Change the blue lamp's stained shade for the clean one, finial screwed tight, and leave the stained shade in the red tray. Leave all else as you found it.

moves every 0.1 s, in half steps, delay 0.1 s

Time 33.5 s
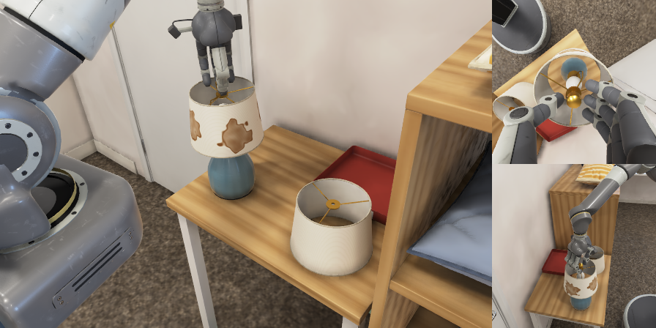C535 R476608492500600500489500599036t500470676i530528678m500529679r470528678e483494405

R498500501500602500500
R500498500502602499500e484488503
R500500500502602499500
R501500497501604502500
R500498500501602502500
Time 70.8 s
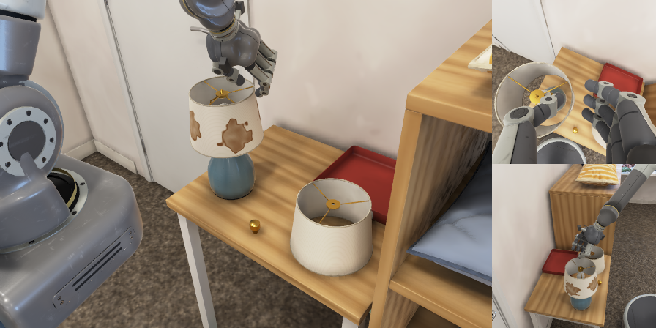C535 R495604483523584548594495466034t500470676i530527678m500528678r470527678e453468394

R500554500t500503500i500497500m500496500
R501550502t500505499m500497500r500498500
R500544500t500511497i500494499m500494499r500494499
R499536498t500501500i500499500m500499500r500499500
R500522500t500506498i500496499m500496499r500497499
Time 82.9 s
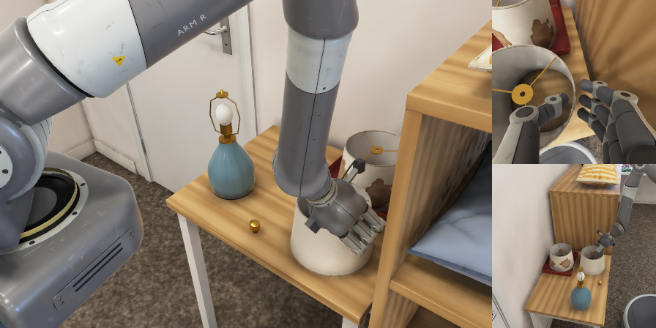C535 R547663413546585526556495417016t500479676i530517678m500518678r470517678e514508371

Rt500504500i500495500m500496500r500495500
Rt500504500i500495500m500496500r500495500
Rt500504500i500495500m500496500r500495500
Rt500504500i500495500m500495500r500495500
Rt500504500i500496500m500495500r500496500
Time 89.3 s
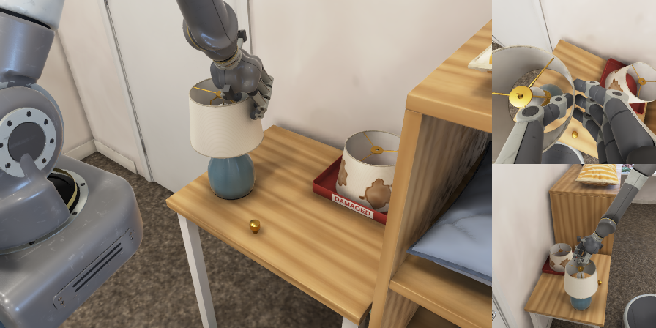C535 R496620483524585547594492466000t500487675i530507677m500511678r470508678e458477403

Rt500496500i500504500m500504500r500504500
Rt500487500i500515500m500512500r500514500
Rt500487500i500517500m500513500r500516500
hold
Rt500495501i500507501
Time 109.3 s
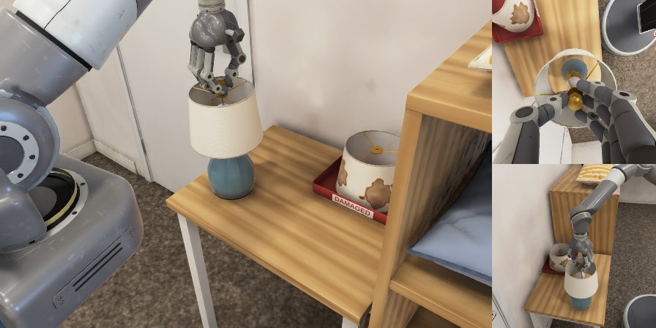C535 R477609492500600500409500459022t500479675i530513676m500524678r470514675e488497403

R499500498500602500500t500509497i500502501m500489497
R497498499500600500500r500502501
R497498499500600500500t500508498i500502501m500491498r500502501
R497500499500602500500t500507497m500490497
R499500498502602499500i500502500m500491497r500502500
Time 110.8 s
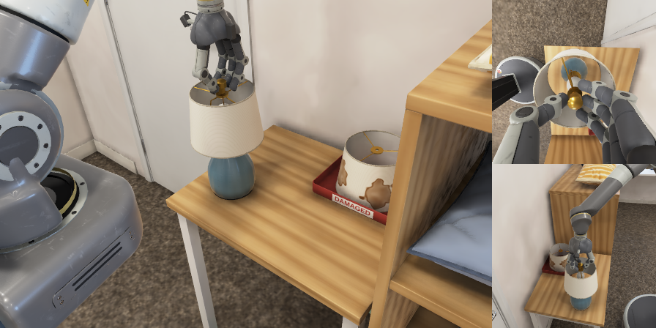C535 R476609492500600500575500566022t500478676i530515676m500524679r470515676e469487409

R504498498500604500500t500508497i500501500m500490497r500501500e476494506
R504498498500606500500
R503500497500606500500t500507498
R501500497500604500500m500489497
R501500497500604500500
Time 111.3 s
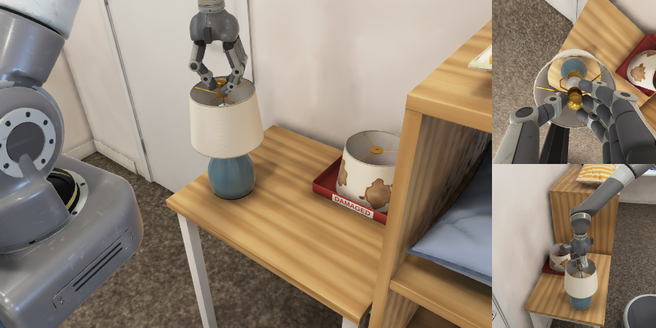C535 R476609492500600500593500463023t500478676i530516676m500524679r470516676e459485411

R501500497500604500500e473496507
R500500496500604500500
R500500496500606500500
R500500496500606500500
R501500497498594501500
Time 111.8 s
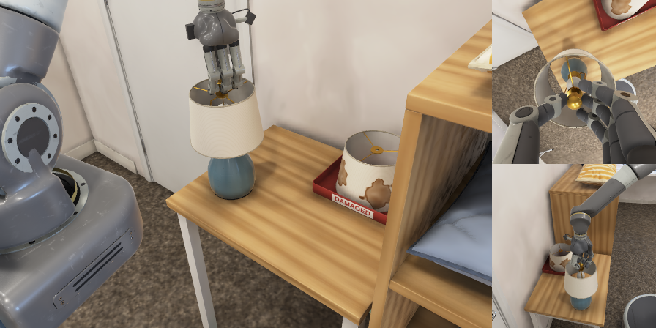C535 R477609492500600501529501404023t500477676i530516676m500523679r470516676e453484413

R498500496498556501500t500507497i500501500r500501500
R498500496500518500500t500507498m500491497
hold
Rt500509497m500491497
Rt500507498m500493498
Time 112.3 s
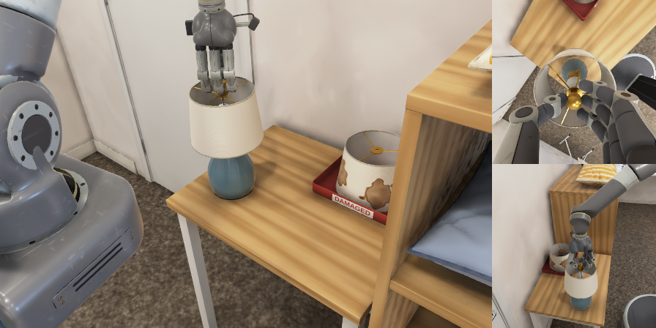C535 R477609492500600501493501400023t500476676i530517677m500523679r470517676e448484415

Rt500502499m500498499
Rt500499500i500501500m500501500r500501500
Rt500498500i500503500m500503500r500503500
Rt500497500i500504500m500504500r500504500
R499500498t500496500i500505500m500505500r500505500
Rt500495499i500507501r500507501
Ri500506501r500506501
Rt500499499i500505501m500500499
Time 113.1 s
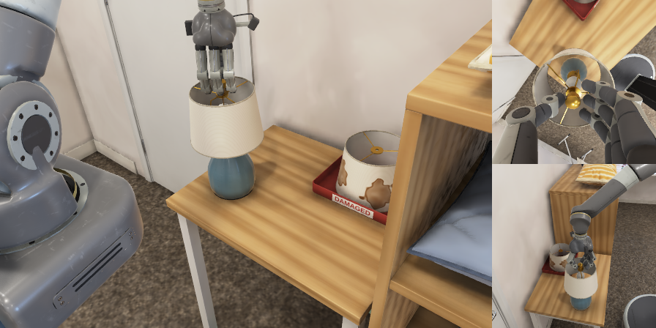C535 R477609492500600500494500400035t500470676i530524677m500528679r470524677e448484415

Rr500503501
R500500500500490500500
R500500500500452500500e522500495
R500500500500414500500
R504500498500398500500
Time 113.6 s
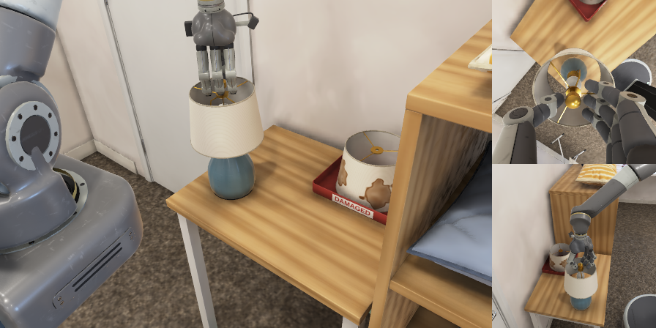C535 R476609492500600500510500401035t500469676i530527678m500528678r470528678e450484414

R502500499500394500500
R500500500500394500500
R500500500500396500500e535504490
R500500500500396500500
R500498500500396500500
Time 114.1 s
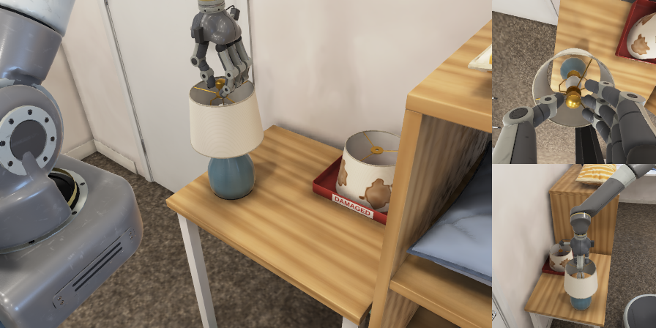C535 R477609492500600500593500464035t500469676i530527678m500528678r470528678e461485411

R500498500500396500500
R500500500500394500500
R500500500500394500500e535508490
R500500500500396500500
R501500497500396500500
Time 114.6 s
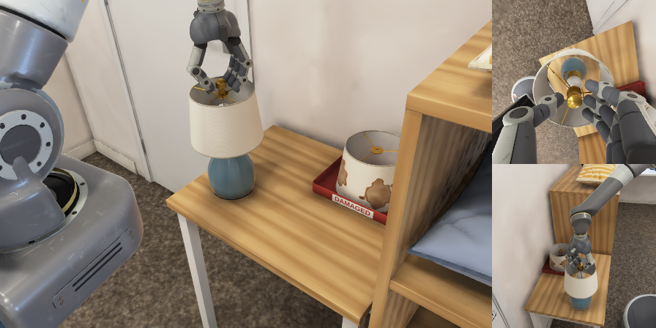C535 R477609492500600500586500551035t500469676i530527678m500528678r470528678e467486409

R499500498500396500500
R500500500500396500500
R500500500500396500500
R500500500500396500500e529516492
R500500500500394500500
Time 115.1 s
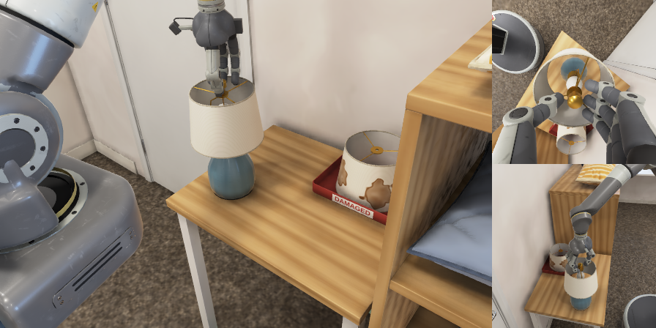C535 R477609492500600501494499600035t500469676i530527678m500528678r470528678e476489406

R502500499499398498500
R500500500499400498500
R498500501500400500500
R500500500500400500500e526516495
R502500499500400500500
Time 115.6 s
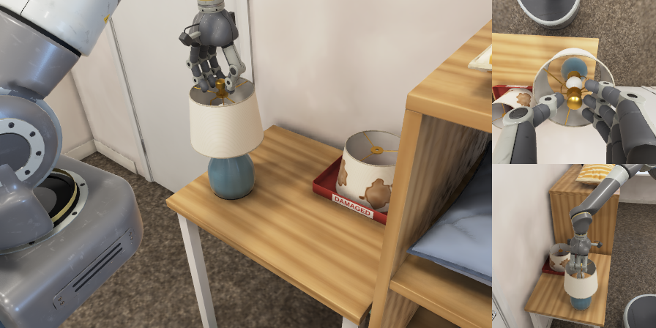C535 R476609492500600501419500559035t500469676i530527678m500528678r470528678e481492405

R502500499499400498500
R500500500499400498500
R498500501500400500500
R500500500500402500500e520516496
R502500499500402500500
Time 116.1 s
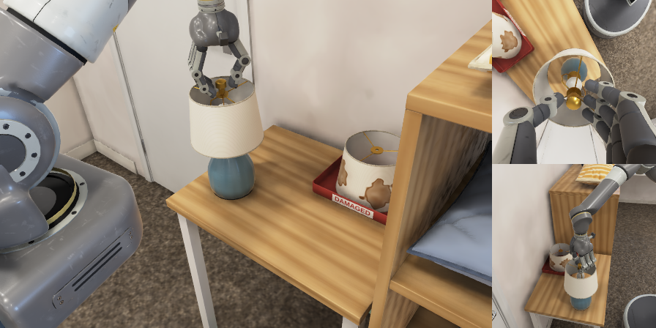C535 R477609492500600500405500467035t500469676i530527678m500528678r470528678e486495403

R499502498500400500500e540538492
R498500501499398498500e559562486
R503500501500422500500e550558490
R503500501500466500500
R497500499500492500500
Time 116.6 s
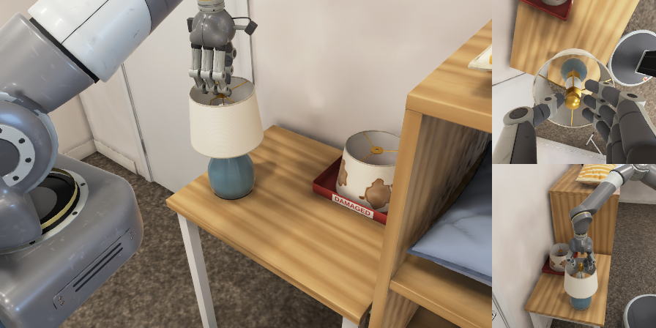C535 R477609492500600500468500405035t500469676i530527678m500528678r470528678e497507401

hold
hold
Rt500505500i500496500m500495500r500495500
hold
Ri500496500r500495500
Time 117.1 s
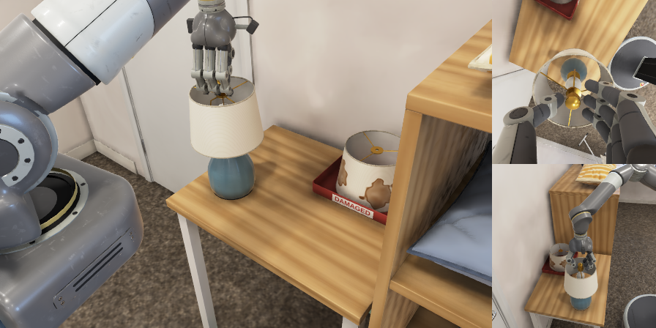C535 R477609491500600500469500405033t500470676i530527678m500527678r470527678e497507400

Rt500499500i500496500m500495500r500495500
Rt500499500i500496500r500496500
Rt500501500i500501500m500501500r500500499
Rt500508498i500499499m500498499r500498499
Rt500515495i500495498m500494498r500494498
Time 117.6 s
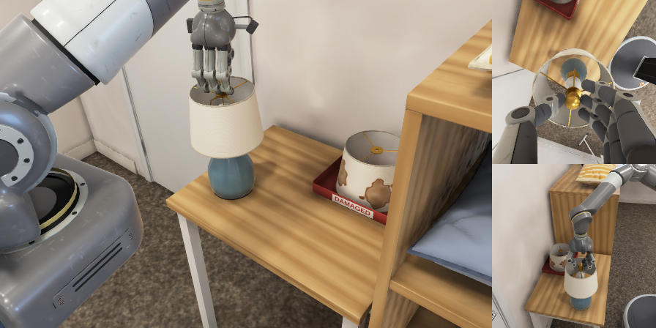C535 R477609491500600500469500405026t500472676i530522678m500522678r470520678e497507400

Rt500520493i500492498m500491497r500492498
Rt500517493
R499498498500522500500t500517494i500495499m500488497r500495499
R499500498500562500500i500496499m500486496r500496499e473468507
R499500498500588500500e445440513
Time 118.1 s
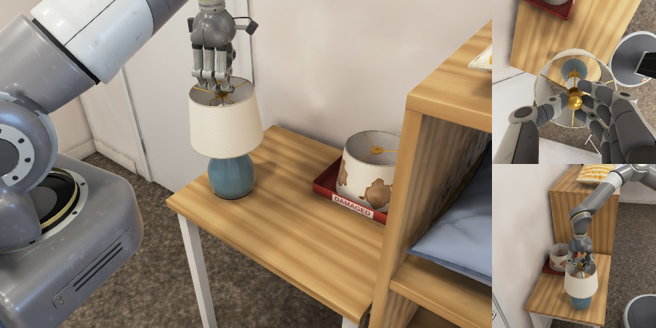C535 R477609492500600500457500410022t500478675i530514675m500524678r470512675e497507401

R497500497500598500500t500514495m500485496e429432517
R498498496500602500500t500512496i500501500m500486496r500501500e437446516
R499498498500604500500t500511496
R499498498500602500500i500502501m500487497r500502501
R497498497500602500500t500511497
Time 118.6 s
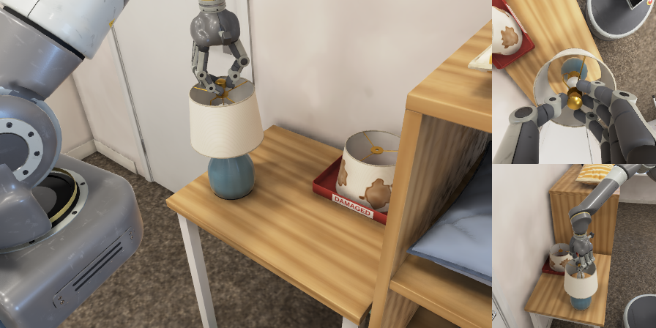C535 R477609492500600500402500481022t500478675i530513675m500523678r470511675e483493405

R497498499500602500500
R497500499500602500500
R499500498500602500500t500509497i500501500m500490497r500501500
R499500498500602500500t500507498i500502501m500491498r500502501
R500500500500604500500t500505498
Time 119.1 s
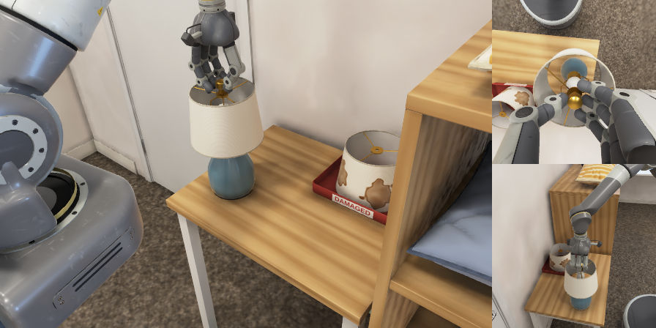C535 R477609491499600500429499570023t500478676i530514676m500524679r470512676e476489406

R500500500499606498500i500502501m500491498r500502501
R500500500499606498500t500504499e475492508
R500500500500606500500m500492498
R502500499500606500500t500504499
R502500499500606500500i500501501r500501501
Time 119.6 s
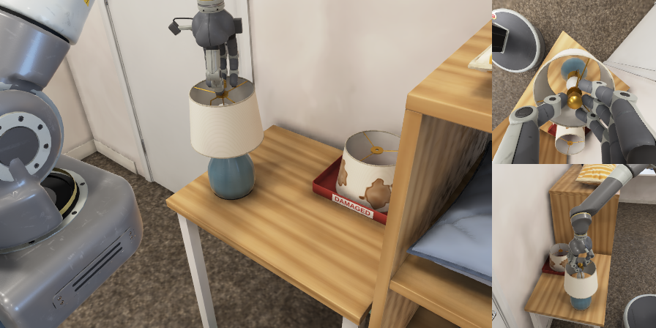C535 R476609492500600500521500598023t500477676i530516677m500524679r470514677e469487408

R502500499500606500500t500504499
R501500497500606500500i500501500r500501500
R501500497500606500500t500503499r500501500
R503500497500606500500i500501500m500493498
R501500497500606500500
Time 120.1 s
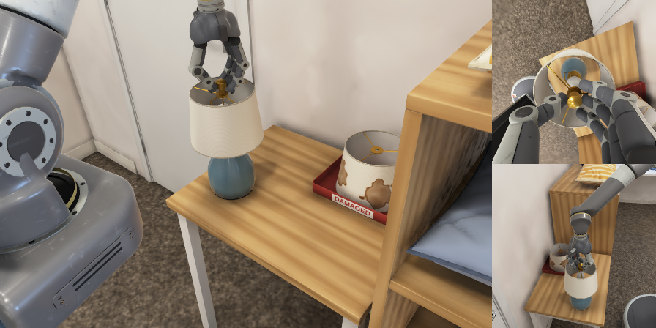C535 R476609492500600500594500533024t500477676i530517677m500523679r470516677e460485411

R501500497500606500500m500492498
R501500497500606500500t500505499e475498508
R501500497500606500500t500506498i500499499m500492497r500500499
R501500497500606500500i500499500
R501500497500606500500
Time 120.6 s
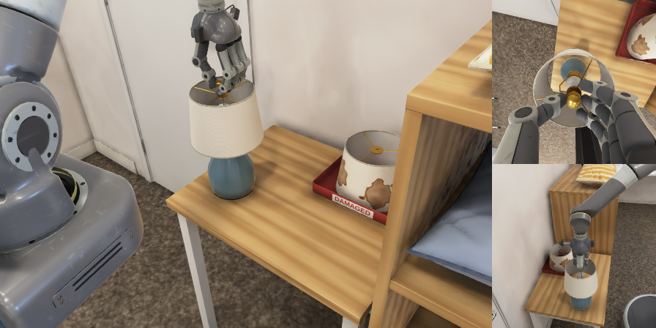C535 R477609492500600500578500438023t500475677i530517677m500522679r470516677e452484414

R501500497500604500500t500508497r500499500
R501500497500606500500t500509497i500499499m500492497
R501500497500602500500
R501500497500564500500r500499500
R501500497498522501500
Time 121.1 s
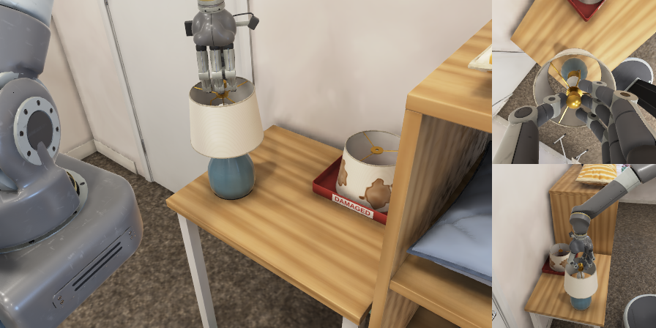C535 R476609492500600501492501400023t500476676i530516676m500522678r470515677e441485417

Rt500509497m500491497
hold
Rt500507498m500493498
Rt500503499m500497499
Rt500499500i500501500m500501500r500501500
Rt500498500i500502500m500502500r500502500
Rt500497500i500504500m500503500r500504500
Rt500496500i500505500m500504500r500505500
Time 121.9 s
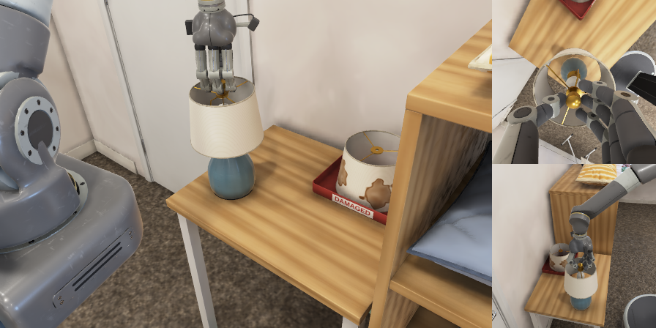C535 R477609492500600500490500401027t500473676i530517676m500523679r470516677e441485417

Rt500495500i500508501m500505500r500510501
Rt500496499i500507501r500509501
Rt500499499i500506501r500507501
hold
R500500500500496500500t500501500
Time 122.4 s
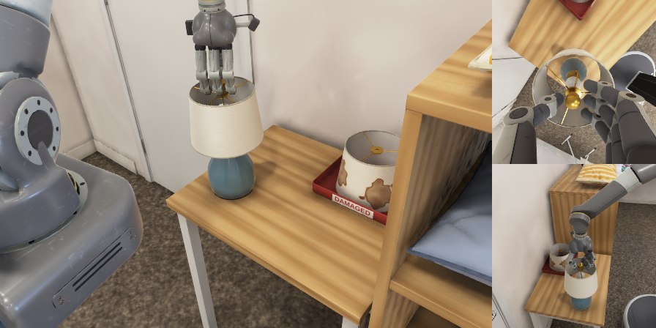C535 R477609491500600500490500400036t500469676i530526677m500528679r470526678e441485417

R500500500500460500500m500499499
R500500500500418500500r500501500
R502498499502398499500e538494486
R500498500502396499500
R500498500500396500500
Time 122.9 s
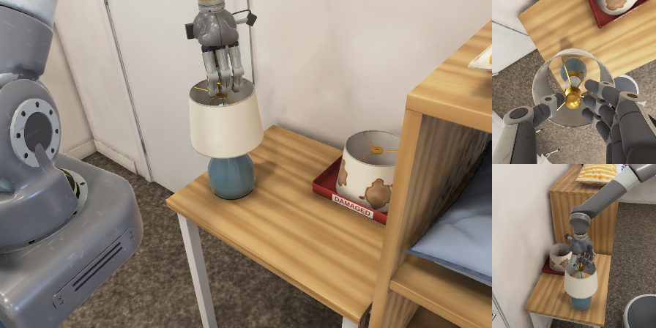C535 R477609492500600500549500413035t500470676i530527678m500528678r470528678e448484415

R500500500500394500500
R500502500500394500500
R500500500500396500500
R500500500500396500500e537504489
R500500500500396500500
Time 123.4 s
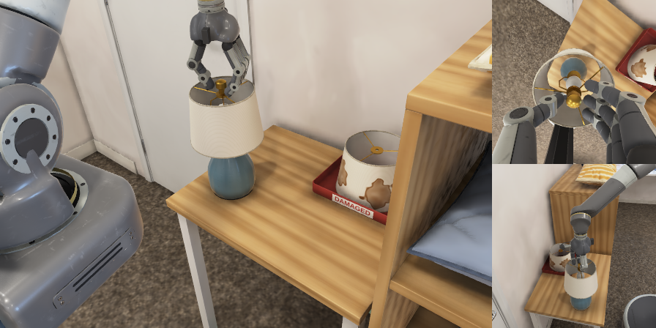C535 R477609492500600500599500486035t500470676i530527678m500528678r470528678e455484413

R502500499500394500500
R499500498500394500500
R499500498500396500500
R500500500500396500500
R502500499499396498500
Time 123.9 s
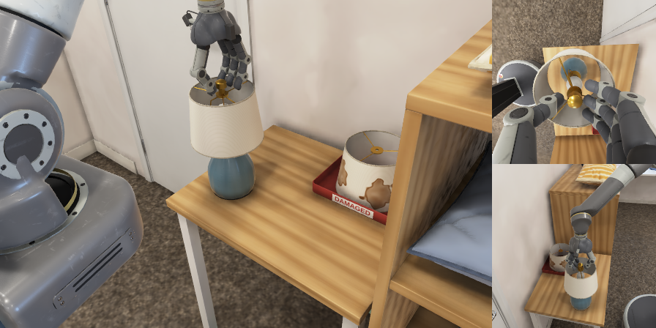C535 R477609492500600500557500582035t500470676i530527678m500528678r470528678e465486409

R502500499499394498500e534510492
R500500500498394501500
R500500500498396501500
R500500500500396500500
R500500500500394500500
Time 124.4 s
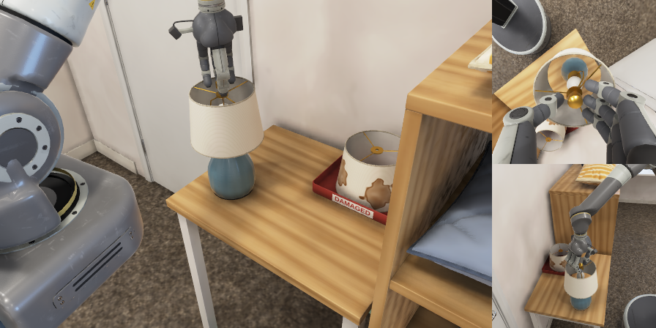C535 R477609492500600500461500592035t500470676i530527678m500528678r470528678e473488407

R502500499500394500500
R500500500500396500500
R500500500500398500500
R500500500500398500500e527516493
R500500500500400500500
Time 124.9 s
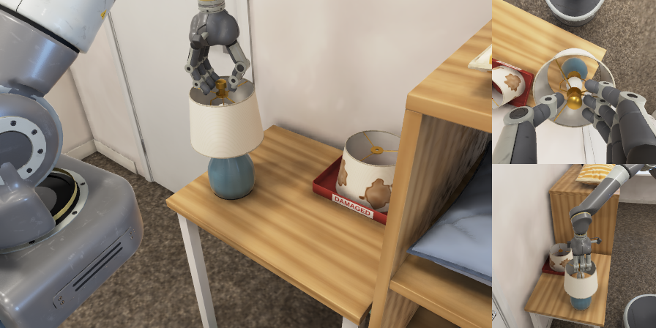C535 R477609492500600500402500518035t500470676i530527678m500528678r470528678e480492405

R502500499500400500500
R500500500500400500500
R498500501499400498500
R499500498499398498500e537528491
R500500500500396500500e564554482
